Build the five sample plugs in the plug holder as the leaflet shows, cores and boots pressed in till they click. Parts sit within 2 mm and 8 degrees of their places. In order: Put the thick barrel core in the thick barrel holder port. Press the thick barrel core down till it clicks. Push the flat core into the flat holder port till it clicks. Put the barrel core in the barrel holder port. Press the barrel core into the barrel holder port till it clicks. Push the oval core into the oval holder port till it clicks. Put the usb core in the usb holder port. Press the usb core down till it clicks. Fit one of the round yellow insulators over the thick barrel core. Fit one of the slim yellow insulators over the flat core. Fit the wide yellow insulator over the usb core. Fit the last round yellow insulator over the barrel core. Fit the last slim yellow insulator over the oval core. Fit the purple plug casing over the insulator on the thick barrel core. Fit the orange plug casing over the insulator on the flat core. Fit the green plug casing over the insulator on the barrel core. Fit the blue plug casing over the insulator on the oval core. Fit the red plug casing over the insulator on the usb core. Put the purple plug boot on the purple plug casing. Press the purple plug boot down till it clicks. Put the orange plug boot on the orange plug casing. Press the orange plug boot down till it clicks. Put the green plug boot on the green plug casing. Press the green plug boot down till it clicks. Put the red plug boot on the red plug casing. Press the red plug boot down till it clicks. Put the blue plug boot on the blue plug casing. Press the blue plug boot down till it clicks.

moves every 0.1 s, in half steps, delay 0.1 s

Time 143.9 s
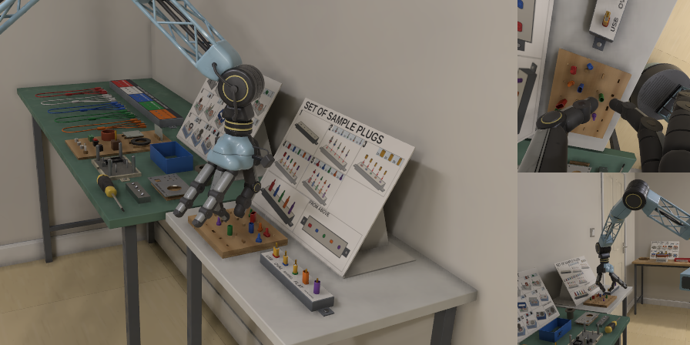C520 R492642584495600495430493429018t500478676i530622659m500520679r470625657e407502608

R498508504
hold
hold
R500510498
R500520500
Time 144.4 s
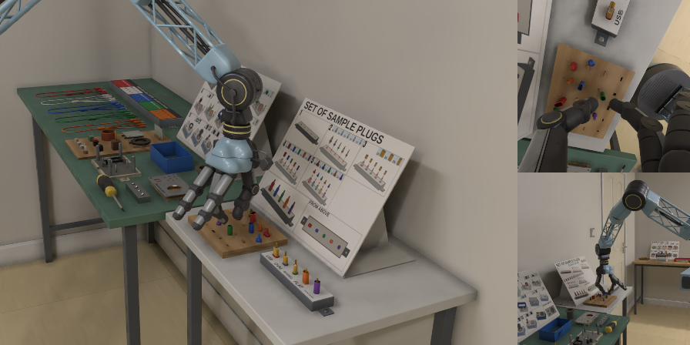C520 R492643585495600495430493429018t500478676i530622659m500520679r470625657e407502608

R500526500
R500524500
R500520498
R500514500
hold
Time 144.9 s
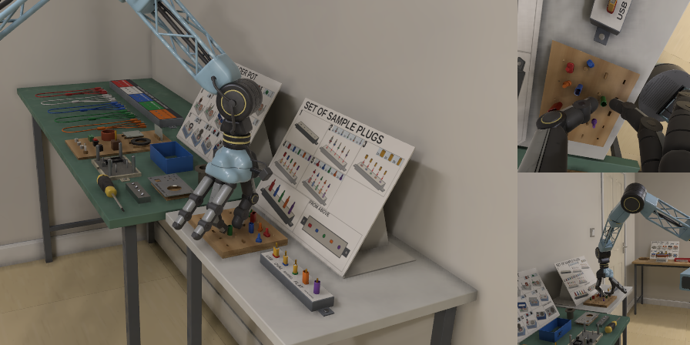C520 R492649585495600495430493429018t500478676i530622659m500520679r470625657e409505609

hold
hold
Rt500503500i500502498m500495499
R500500498t500504500m500494499
Rt500504500
Rt500504500m500495500
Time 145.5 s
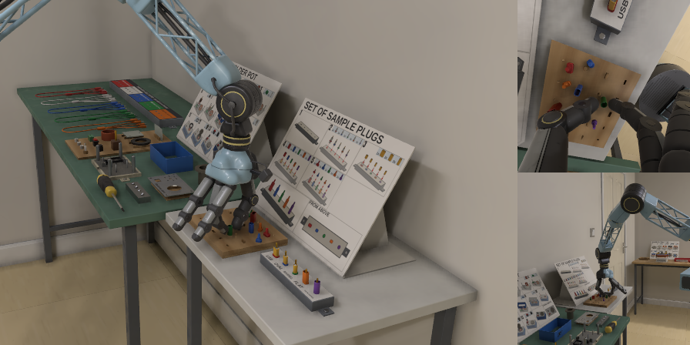C520 R492650585495600495430493429013t500480676i530622660m500517678r470625657e409506609

Rt500504500m500496500
Rt500501500m500498499
Rt500503498i500501499m500493496r500498502
R502500500t500506497i500497503m500488494r500493506
R502494500t500507497i500493506m500488495r500491508
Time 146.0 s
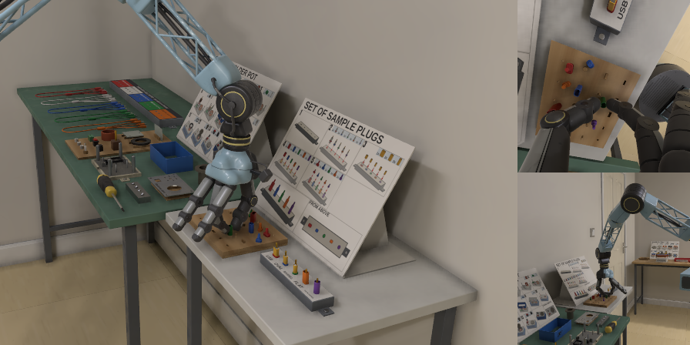C520 R492650585495600495430493429008t500482676i530621660m500514678r470624657e409506609

R500482500t500508497i500491507r500491507e490496504
R500464498i500492506r500492506
R500442498i500494505r500493505
R518436478500502500500i500496503r500497502
R540446446500504502500
